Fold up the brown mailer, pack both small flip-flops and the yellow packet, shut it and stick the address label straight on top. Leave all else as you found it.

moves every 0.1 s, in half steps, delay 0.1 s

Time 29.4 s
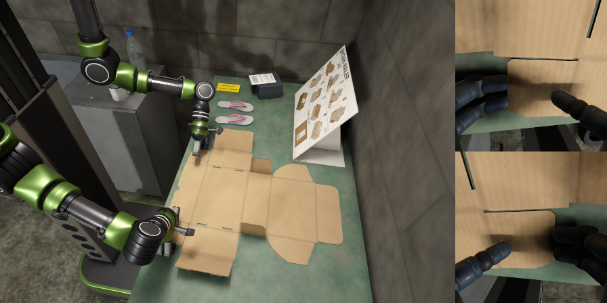C548 R458701342504598519482519404043t500471630i512531631m488531631e378619345 L474701425497598481481480404043t500529629i512469631m488469631e398619449

R501464513i500496501m500496501 L494464488i500504500m500504500
R501452518i500494499m500494499 L494452481
R504446528i500492498 L490446473i500507498m500507498
R505444544i500491497m500491497 L488444459i500509497m500509497
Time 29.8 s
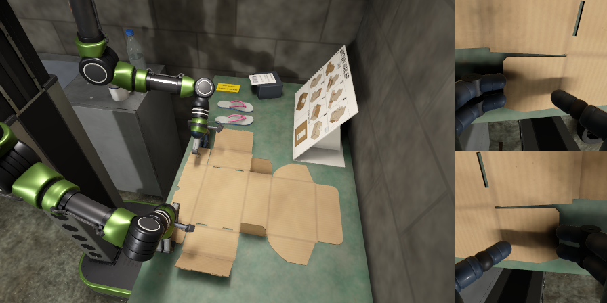C548 R458695343504598519481520404046t500471630i512534634m488534634e376618346 L474695423497598480482480404046t500529629i512466633m488466633e396618449

R508448556504500498500i500489496m500489496 L486448445i500511497m500511497
R511458570511500498500i500486496m500486496 L483458433490500503500i500513496m500513497
R513470579520500497500i500485496m500485496 L480472423482502504500i500514497m500514497
R512492581530500493500i500487498m500487498 L479494420469502505500i500512498m500512499
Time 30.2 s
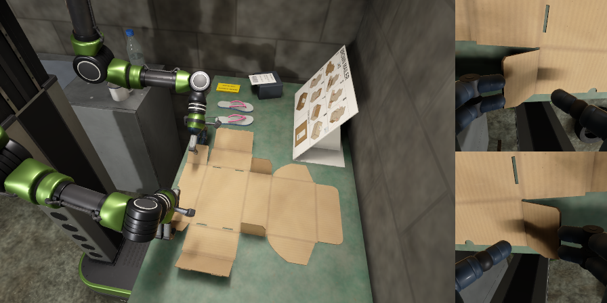C548 R460685351505598520481521404042t500471630i512530629m488530629e373617345 L472684415497598480482479404041t500529629i512471629m488471629e393618451

R510510577539498487500m500493501 L480510426459502502500i500506501
R507522565543498479500i500500503m500500504 L481522439452502497500i500499503m500499504
R504528555542498474500i500505504m500505505 L482528450450502493500i500495504m500494505
R504528542540498470500i500507503m500505503 L485528459453502490500i500493502m500495503
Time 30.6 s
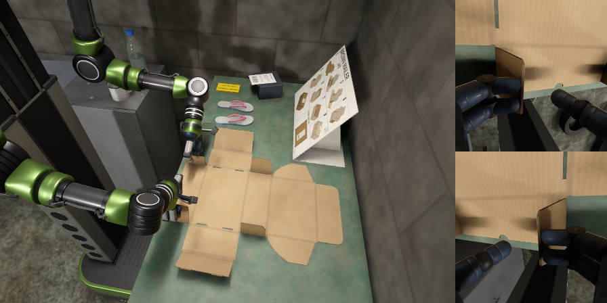C548 R462686364511591539485541410032t500471630i512520628m488520629e372618345 L469686403496591459480459411032t500529629i512480629m488480629e392618451

R501532536534496471500i500507502m500506502 L486532465457502488500i500493502m500494503
R502534531523498475500m500506502 L489534472468502486500i500495501m500494502
R501534526513498479500i500503500m500506501 L491536476481502486500m500495501
R501530518505500486500m500505501 L495530484491500488500m500495500
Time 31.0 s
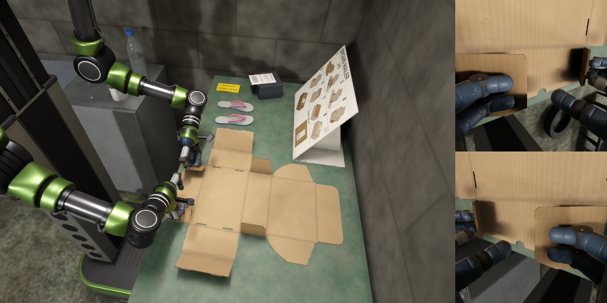C548 R463691371524580555494558419038t500471630i512527631m488525631e374618345 L467691396502580440475442422038t500529629i512473631m488474631e394618451

R498518509499500492500m500504501 L496518492499500492500
R495480486486502499500 L502480514512498494500
R491442461475506504500 L507442538525496493500
R486416435465508507500 L513416564535492493500
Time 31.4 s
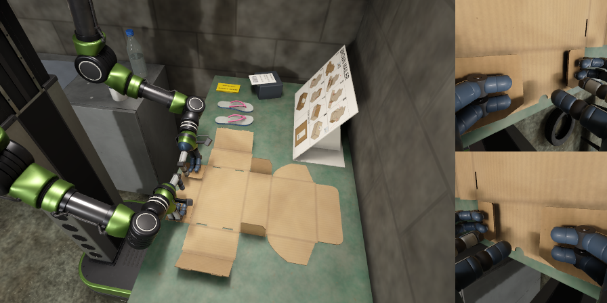C548 R463692371528580553496556417040t500471630i512528630m488529631e371617345 L467692396506580441473444422040t500529629i512472631m488471631e391617451

R489412424463508510500m500501500 L520410584539490494500t500504500i500495500m500495500
R526426445468506516500m500499499 L550424601539488511500t500509506i500491506m500492506
R571448478478504523500 L584440612536484529500t500504501i500496501m500498500
R610480506487502525500 L614460621523480537500t500509511i500491511m500493510
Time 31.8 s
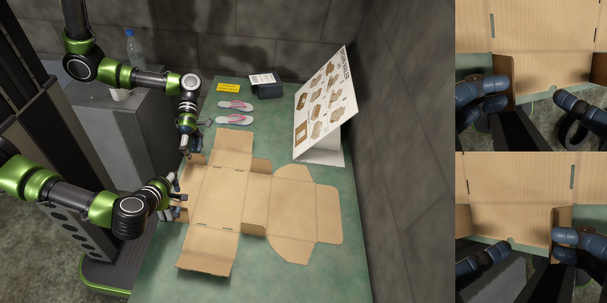C548 R463679360524591535490538408041t500471630i512528630m488529631e370617346 L472678411508591460478462410052t500535633i512466634m488465634e390617449

R623512521494500525500m500499500 L628474627508480533500t500504506i500495506m500497506
R621538527500500520500m500499500 L629488632488480523500t500508510i500490510m500491510
R610552529504500515500 L621498629472480514500t500504505i500497505m500497505
R587556524506502509500 L598516610461480506500t500511505i500490505m500490505
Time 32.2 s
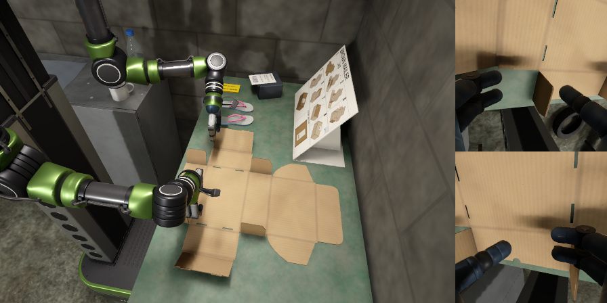C548 R483681363511594532484533407040t500471630i512528630m488528631e393619340 L493675431496592461495461408068t500543642i512457643m488458643e415619451

R561554518506502505500 L575532583454482498500t500512502i500490502m500489502
R546552512508502503500 L559542561452484494500
R537546507507500500500 L547542547456486492500
R525530503504500501500 L530526530469490495500
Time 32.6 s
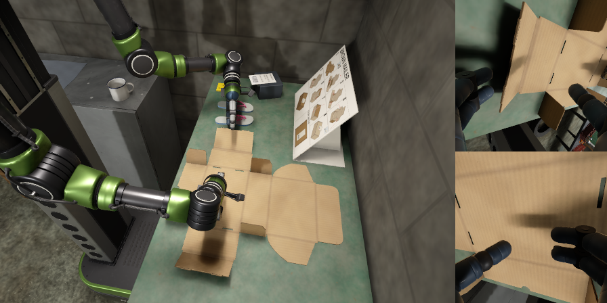C548 R494691367507593535482536408040t500471630i512528630m488528631e407618339 L506680445501578438503438422090t500555645i512447646m488447646e434615461

R512514501503500500500 L515512513
hold
hold
hold
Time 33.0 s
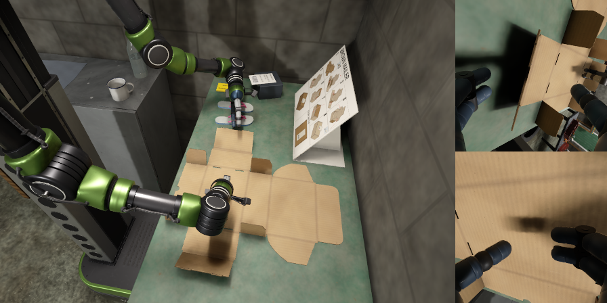C548 R497694367507593537482537409040t500471630i512528630m488528631e409617339 L510682448504572430505430429092t500555645i512447646m488446646e438613464

hold
hold
R502516497 L496520485488496499500t500504500i500495500m500496500
R503532492 L493536465478494499500t500503500i500496500m500497500
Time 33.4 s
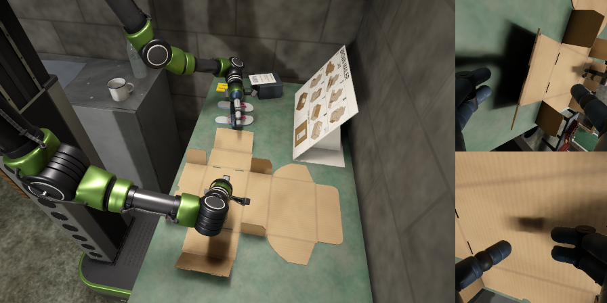C548 R497694367507593537482538409040t500471630i512528630m488528631e410617339 L509682448505572430505430429092t500555645i512446646m488446646e439613465

R503538492500498500500 L486532438472494497500t500507500i500493500m500493500
R499534494 L483514418475496497500t500503500i500497500m500497500
R500520497 L478498405478498496500t500508500i500492500m500492500
R497512498 L477490403480500497500t500503500i500497500m500497500
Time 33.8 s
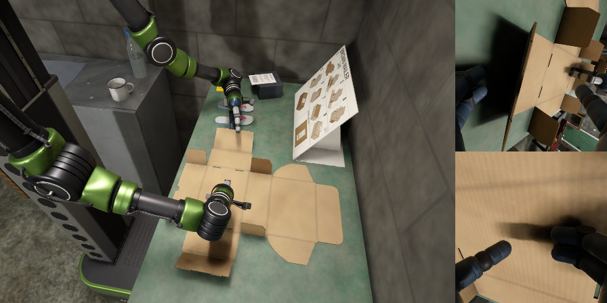C548 R498699366507593537483537409039t500471630i512527630m488527630e413616338 L508687437508561421506421440104t500561645i512440647m488440646e441613463

L479486415483500500500t500507500i500493500m500493500
Ri500502501m500502501 L484482431486500499500
Ri500503502 L488472452486500499500m500496500
Rm500503502 L491460466486500499500m500500501
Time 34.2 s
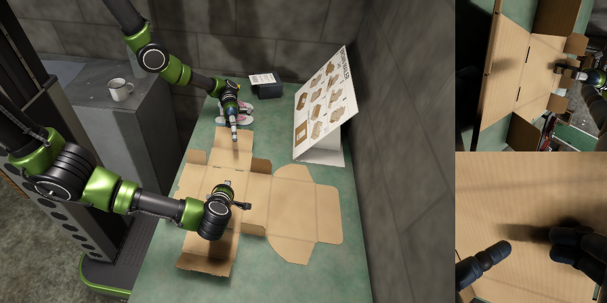C548 R498699366507593535483536408038t500471630i512526630m488526630e414616338 L505684424508553416505415447121t500569645i512432647m488430646e436615458

L491446471484500498500
Ri500503502m500503502 L490438470484500498500
R496510499i500504502m500504502 L489440464480500497500m500505502
L488446459477500498500m500506502
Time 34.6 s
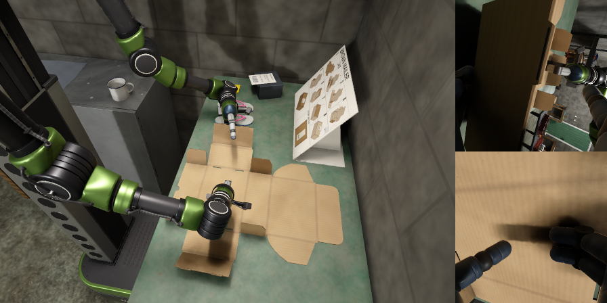C548 R498699366507593535483536408039t500471630i512527630m488527630e414616338 L503675419508546411504411454123t500570645i512431646m488428646e429617455

L488458459476500499500i500502500
L488470459476498499500i500501500m500507502
Ri500504502m500504502 L490482460478498499500m500507502
L491490468
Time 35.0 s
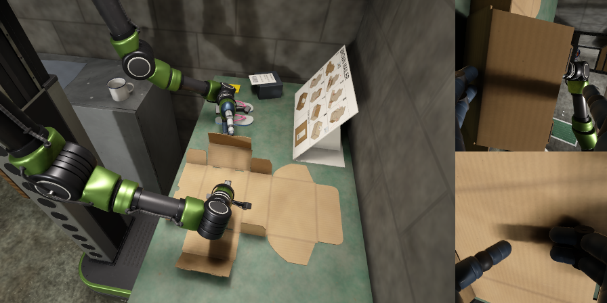C548 R498699366507593535483536408039t500471630i512527630m488527630e414616338 L502668412509534406503406467121t500570645i512433646m488430646e427617454

Ri500505502m500505502 L498498496501500498500
L507504528517500500500m500505501
L514510548535500503500m500505501
R496508499 L518508553549500504500t500502500i500497500m500502501
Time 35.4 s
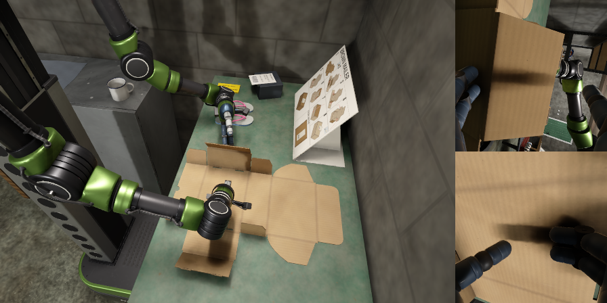C548 R498699366507593535483536408039t500471630i512527630m488527630e414616338 L502668413509536407503407465120t500570645i512433646m488433647e426618454

R496498499 L518486546562502506500m500500501
R496484499i500505502m500505502 L516460532571504505500t500503500i500497500m500497500
R496456499i500505502m500505502 L509434512579512504500i500498500m500496499
R497428498i500502501m500502501 L498420489586520501500t500503500i500497500m500494499
